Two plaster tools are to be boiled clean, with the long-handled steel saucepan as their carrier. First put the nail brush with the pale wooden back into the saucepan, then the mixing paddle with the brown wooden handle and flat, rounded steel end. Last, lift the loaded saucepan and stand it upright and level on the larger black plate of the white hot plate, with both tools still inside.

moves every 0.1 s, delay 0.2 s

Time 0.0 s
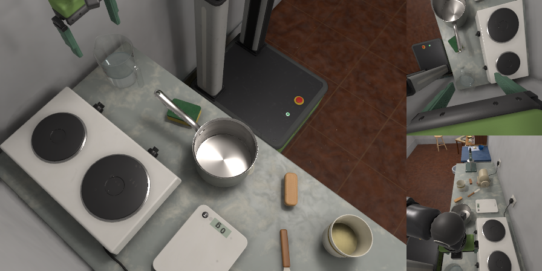C567 R434671387500600500436500424110e455604400

hold
R505500496498501500500
R514499490494503500497
R527498480489506501500
R539496472484509501495
R549493464481511500500
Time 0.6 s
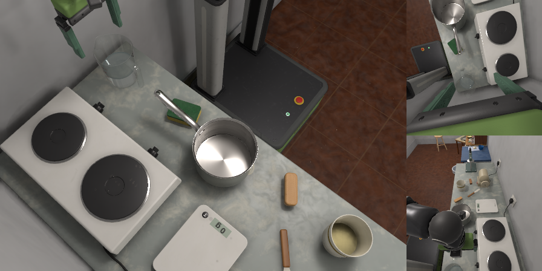C567 R436671385500600496434497425107e456604401

R555490461479512499493
R558488459479512498500
R559486458480513497493
R560484458481513497500
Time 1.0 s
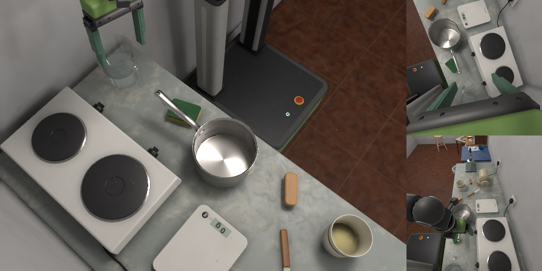C567 R450669375498598478426483434095e472604404

R560484458482512496492
R558483456483512495500
R554483452485511494494
R550484448486511493500
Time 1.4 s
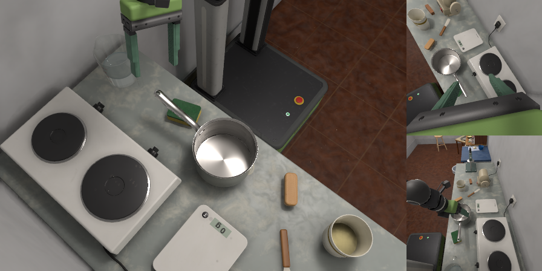C567 R470665361495591458417473451080e492604405

R547485445488511493495
R547486444489511493500
R549487446490510493497
R552488448491510493500
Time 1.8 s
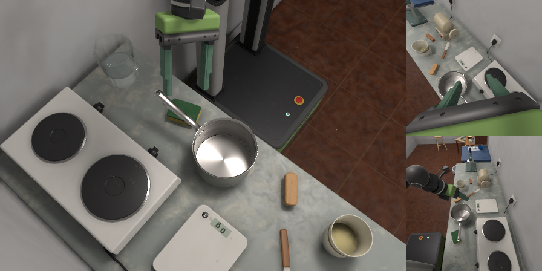C567 R487660344494583445410472467069e507604400

R555489452492509492500
R558490455492509492500
R561491459493509492500
R563492463494509492500
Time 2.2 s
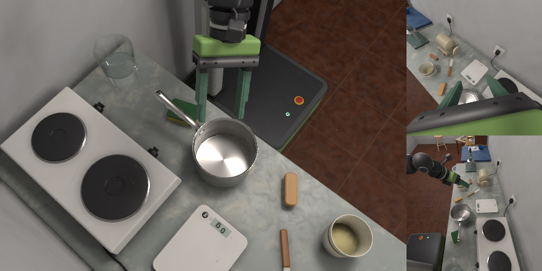C567 R506656324493577437404478483066e521604389

R565494467495509491500
R567495471496509491500
R569496475497510491500
R565497481497509491500
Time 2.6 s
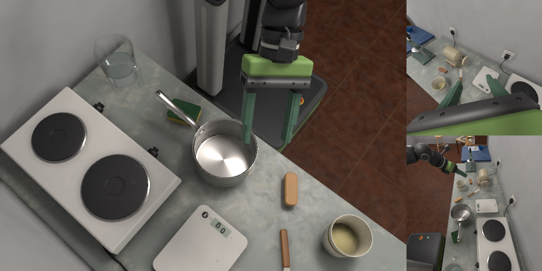C567 R527653312493574433401486495066e538604381

R558498486498508492500
R547498490498506493500
R536499493499505494500
R524499495
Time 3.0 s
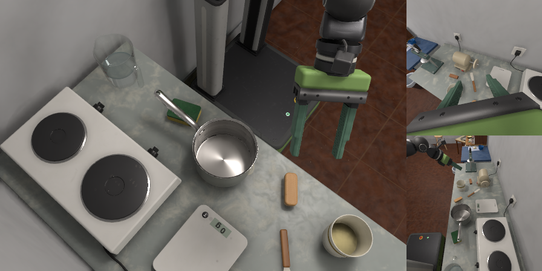C567 R548653305492572431400495506066e556604376

hold
hold
hold
hold
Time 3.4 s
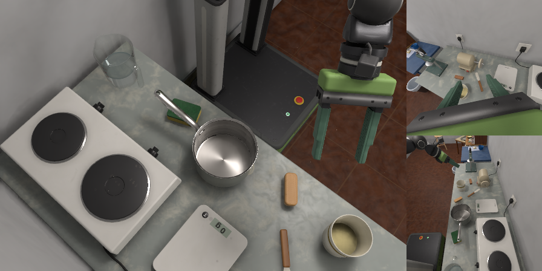C567 R556652304493572431401500510066e563604375

R500501500
R500503500e500503500
R500507500e500507500
R500512500e500512500
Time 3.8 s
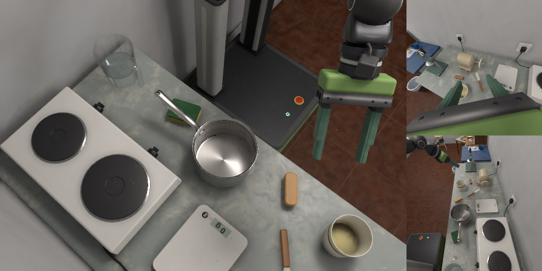C567 R556652304493572431400500510066e563604375

R500516500e500517500
R500521500e500521500
R500525500e500524500
R500529500e500527499
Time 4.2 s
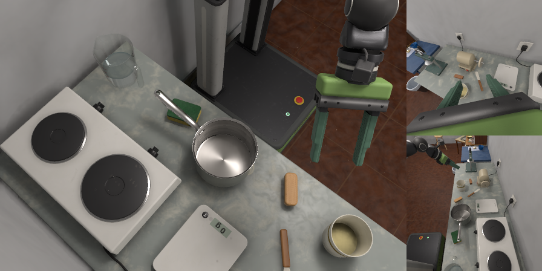C567 R556657304493572431400500510066e563607375

R501532500e500528497
R501534499e500529496
R500535499e500529496
R500532500e500529498
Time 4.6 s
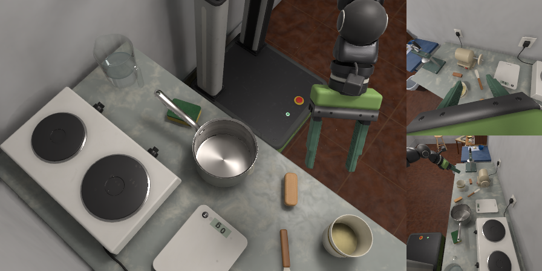C567 R556665304493573431400500510066e563616374

R500532500e500529499
R500532500e500529499
R500532500e500529499
R500532500e500529499
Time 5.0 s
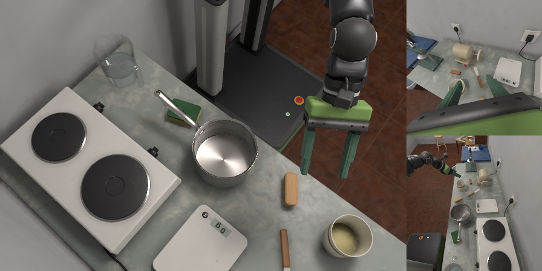C567 R556677304493573432400500510066e563626374

R500532500e500529500
R500532500e500529499
R500532500e500529499
R500532500e500529499
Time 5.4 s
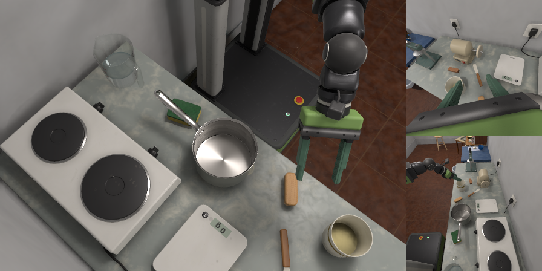C567 R556687304493573432400500510066e563636374

R500531500e500529500
R500531500e500529500
R500532500e500529499
R500532500e500529499
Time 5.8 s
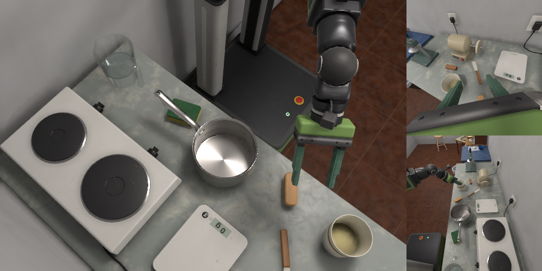C567 R556697304493573432400500510066e563646374

R500532500e500529499
R500532500e500529499
R501532500e500529499
R501532500e500529499
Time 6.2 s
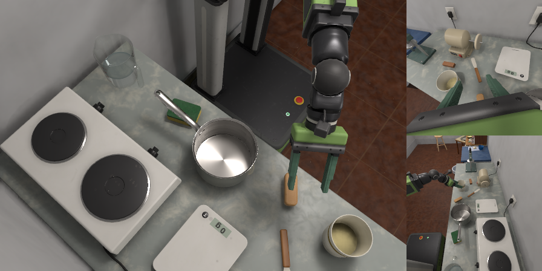C567 R556707304493573432400500510066e563656374

R500532500e500529499
R500531500e500529500
R500532500e500529499
R500532499e500529499
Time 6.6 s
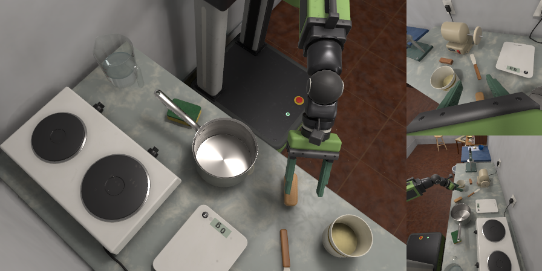C567 R556717304493573432400500510066e563666374

R500532499e500529499
R500531500e500529500
R500531500e500529500
R500532500e500529500
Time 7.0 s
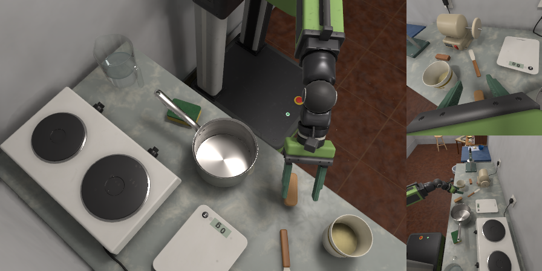C567 R556725303493573432400500510066e563676373

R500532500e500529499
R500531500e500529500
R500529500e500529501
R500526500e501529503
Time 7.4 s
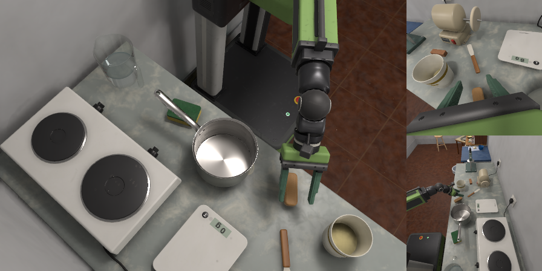C567 R556737303493573432400500510066e563686374

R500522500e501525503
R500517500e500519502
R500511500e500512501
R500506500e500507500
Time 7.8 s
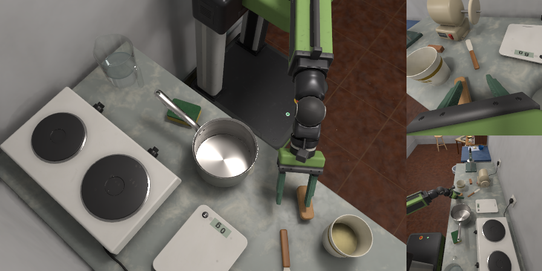C567 R556745304493572431400500510066e563696374

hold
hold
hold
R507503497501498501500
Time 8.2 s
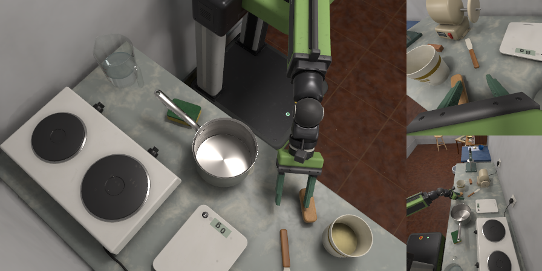C567 R556747303494572430400501510066e563699375

R514503494501496501500
R525503488501493501500
R532504485502490501500
R531511486506490501500
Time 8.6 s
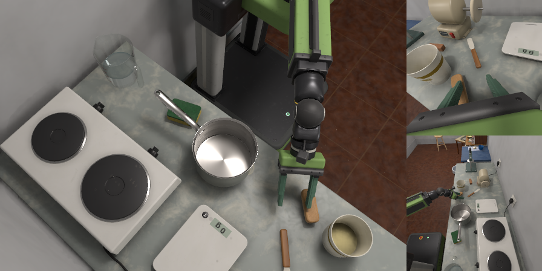C567 R558747303495572430400501508066e564699374

R525518489511492501500
R517524494514495502500
R500502497500500501500
hold
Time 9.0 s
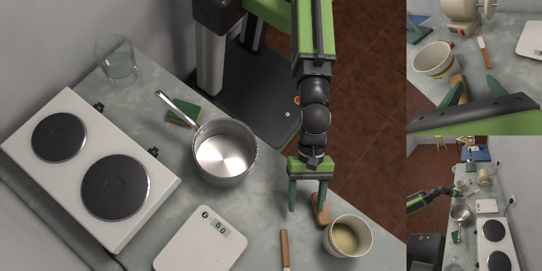C567 R565747300502572431400502500065e566699370

hold
hold
hold
R500494497497500502500
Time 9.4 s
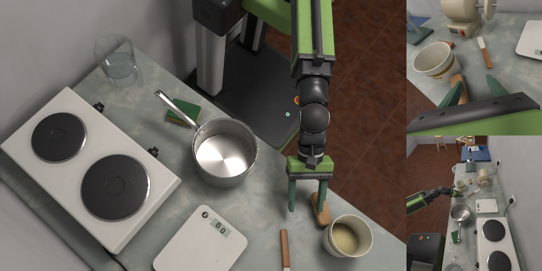C567 R565747300502572430400503500066e566699371

R501488497493500502500
R507486496492498501500
R513490498494495501500
R523497498498492502500
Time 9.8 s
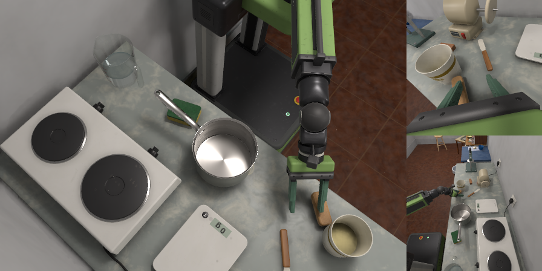C567 R565746299502570429400502500066e566699372

R529501501500490502500
R529503502502490502500
R524504503502491502500
R515503501
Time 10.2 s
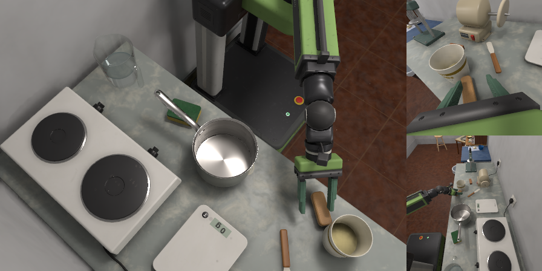C567 R572744299507567426400500491066e569699373

hold
R503501500501499500500
hold
R500500500
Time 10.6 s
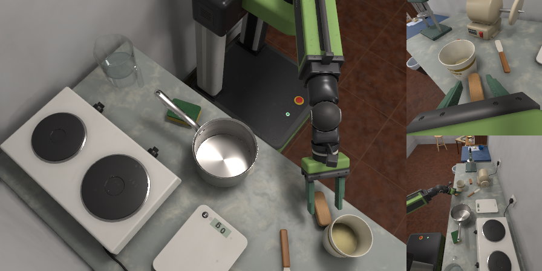C567 R577745299510568428401498484066e572699373

hold
R500501500501500500500
R500505499503500500500
R501510497506500500500
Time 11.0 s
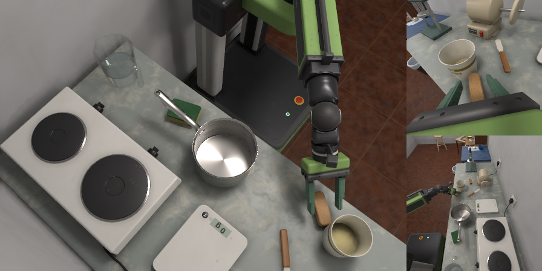C567 R577745299510569428401498484066e572699372

R501514495509500501500
R501516495511500501500
R501515495510500501500
R500513496509500501500
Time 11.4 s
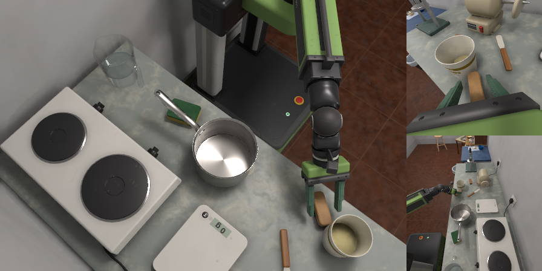C567 R578747298510572432401499484066e572699369

R500510497507500501500
R500507498
hold
R500502500501500500500
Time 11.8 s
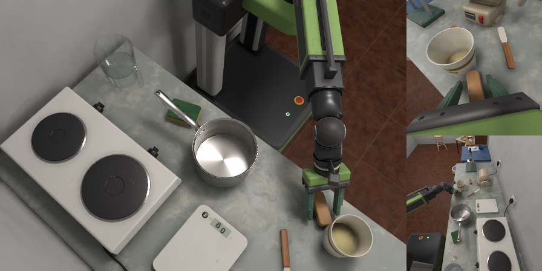C567 R578752297509580441401500484066e572698362

hold
R500500500500500500460
R500500500500500500460
R500500500500500500460
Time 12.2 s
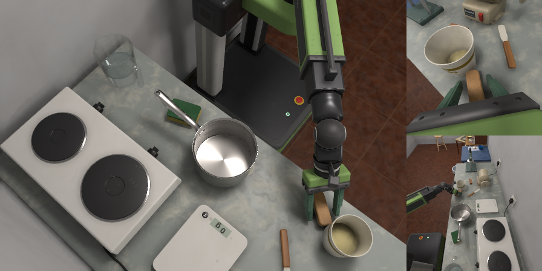C567 R578753297509581442401500484064e572699361

R500500500500500500460
R500500500500500500490
R500500500500500500490
R499499501499500500490
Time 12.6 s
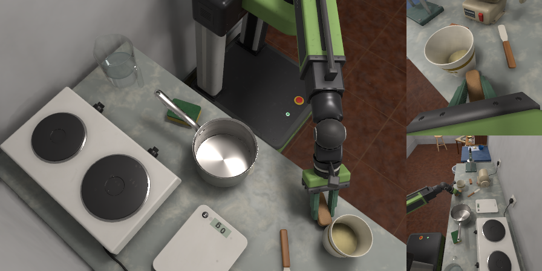C567 R578753297509581442401500484035e572699361

R497496503498500500500
R493494507497500499500
R489494511496500499500
R489496512
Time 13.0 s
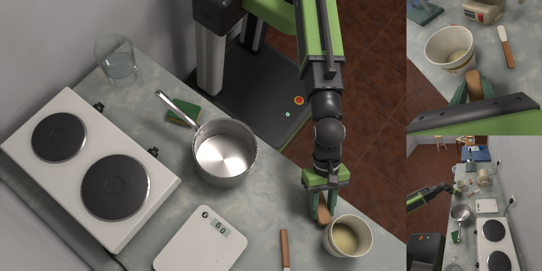C567 R577752297510580441401500484035e572699362

hold
hold
hold
hold
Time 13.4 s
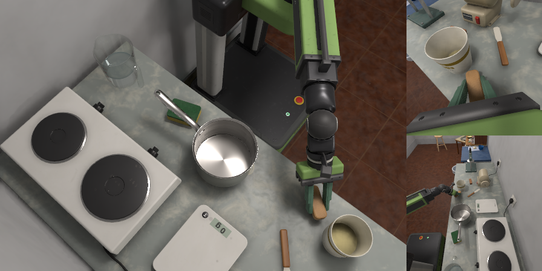C567 R574751301510578438401500484035e569698367

hold
hold
R500496500e500497501
R500490500e500490501
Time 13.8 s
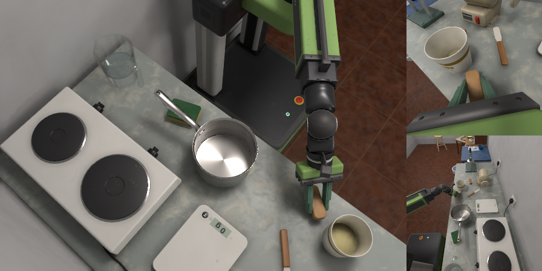C567 R574751301510578438401500484035e569698367

R500481500e500482501
R500473500e500476502
R500466500e500472504
R500465500e500471504
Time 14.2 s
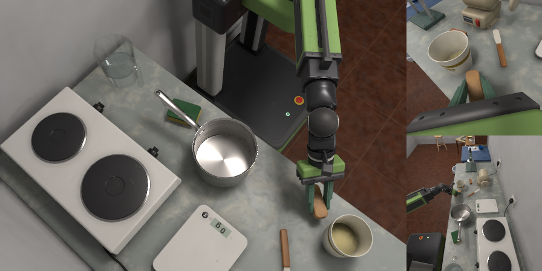C567 R574747301510578438401500484035e569696367

R500466500e500471503
R500467500e500471502
R500468500e500471501
R500468500e500471501
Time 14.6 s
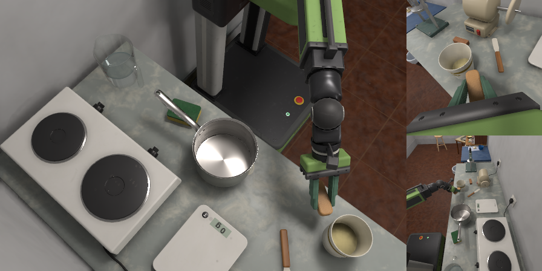C567 R574736301510577437401500484035e569686368

R500468500e500471501
R500469500e501471501
R500473500e501471498
R500480500e501477497
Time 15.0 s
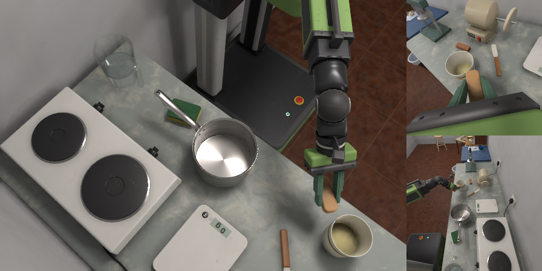C567 R574726301510577437401500484035e569676368

hold
R500496500
hold
hold
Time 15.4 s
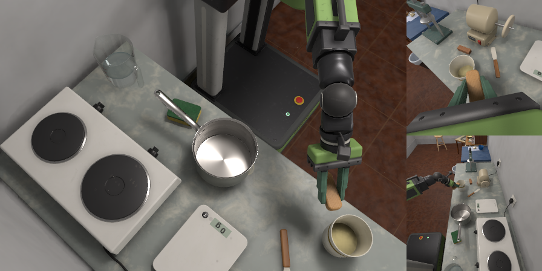C567 R574720301510578438401500484035e569668367

R490500505
R477500511500498500500
R460501519501497500500
R447501524501496500500
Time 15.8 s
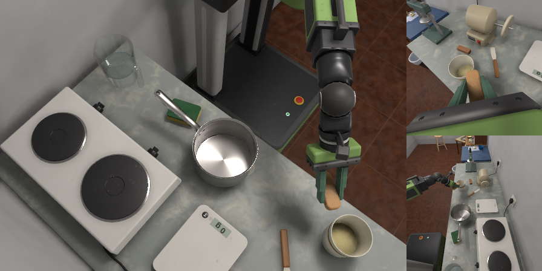C567 R572720302510578438401500484035e568668367

R439502528502495501500
R436502530502495501500
R435503530502495501500
R436502530502495501500
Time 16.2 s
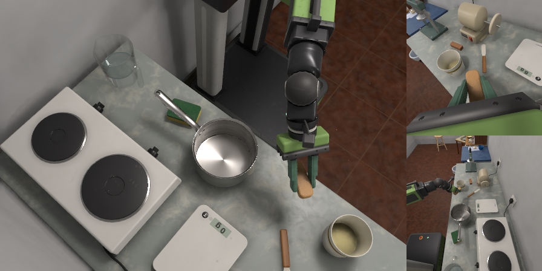C567 R557720308513578439402501480035e554668374

R435502530502495501500
R436502530502495501500
R442502527502495501500
R450502523502496501500
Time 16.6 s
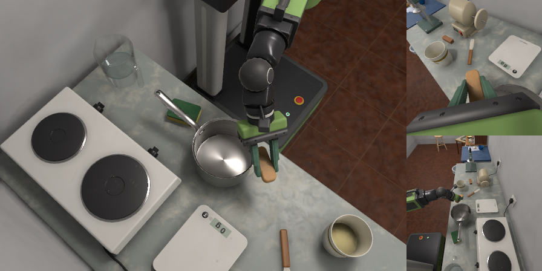C567 R533721320517580442404500473035e534668381

R461502518502497501500
R472501513
R483501508501499501500
hold
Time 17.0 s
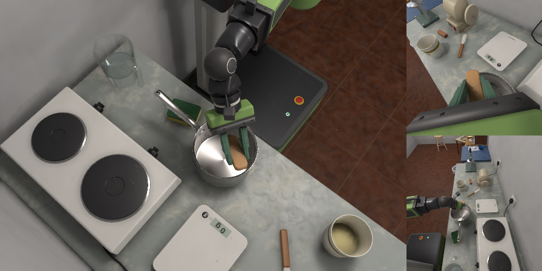C567 R518722327519580444405500468035e518668386

hold
hold
hold
R500502500
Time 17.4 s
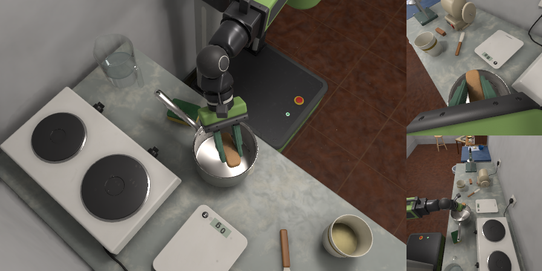C567 R513722330519581445405500467035e515667387

R500507500e499508500
R500515500e499516500
R500523500e499522499
R501531500e500527497
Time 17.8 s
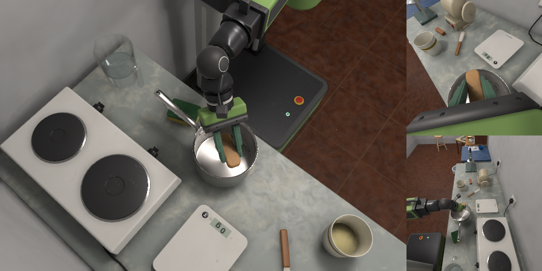C567 R513723330519581445405500467035e515668387

R501535500e500528495
R500535500e500529496
R500534500e499529497
R500532500e499529498
